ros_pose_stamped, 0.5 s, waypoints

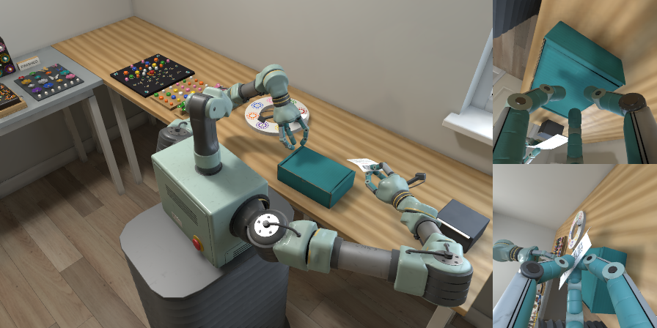R 513 -165 160, 40 90 -17, -21 -9 -97, 0, tips 0 -8 146, 5 3 146, -5 3 146. L 451 112 135, 7 -42 -91, 37 85 -37, 28, tips 0 22 147, 19 -11 146, -19 -11 146. Base. Camera -368 -667 1032, 46 59 -66, 78 -63 -3
right_pose: {position: {x: 0.5133, y: -0.1651, z: 0.1604}, orientation: {x: -0.733, y: 0.215, z: -0.084, w: 0.640}}
right_gripper: {position: 0.0000}
right_thumb: {thumb_x: 0.0000, thumb_y: -0.0084, thumb_z: 0.1462}
right_index: {index_x: 0.0054, index_y: 0.0028, index_z: 0.1459}
right_middle: {middle_x: -0.0052, middle_y: 0.0028, middle_z: 0.1456}
left_pose: {position: {x: 0.4509, y: 0.1125, z: 0.1354}, orientation: {x: 0.177, y: 0.960, z: -0.204, w: 0.072}}
left_gripper: {position: 0.0276}
left_thumb: {thumb_x: 0.0000, thumb_y: 0.0216, thumb_z: 0.1466}
left_index: {index_x: 0.0190, index_y: -0.0109, index_z: 0.1462}
left_middle: {middle_x: -0.0189, middle_y: -0.0110, middle_z: 0.1463}
base: {forward: 0.0000, left: 0.0000, turn_left: 0.000}

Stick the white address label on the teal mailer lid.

right_pose: {position: {x: 0.4703, y: -0.0169, z: 0.1540}, orientation: {x: -0.817, y: -0.066, z: 0.047, w: 0.571}}
right_gripper: {position: 0.0088}
right_thumb: {thumb_x: 0.0000, thumb_y: 0.0065, thumb_z: 0.1369}
right_index: {index_x: -0.0127, index_y: -0.0073, index_z: 0.1317}
right_middle: {middle_x: 0.0126, middle_y: -0.0071, middle_z: 0.1317}
left_pose: {position: {x: 0.4511, y: 0.1138, z: 0.1350}, orientation: {x: 0.177, y: 0.960, z: -0.204, w: 0.071}}
left_gripper: {position: 0.0280}
left_thumb: {thumb_x: 0.0000, thumb_y: 0.0218, thumb_z: 0.1466}
left_index: {index_x: 0.0192, index_y: -0.0115, index_z: 0.1465}
left_middle: {middle_x: -0.0193, middle_y: -0.0114, middle_z: 0.1466}
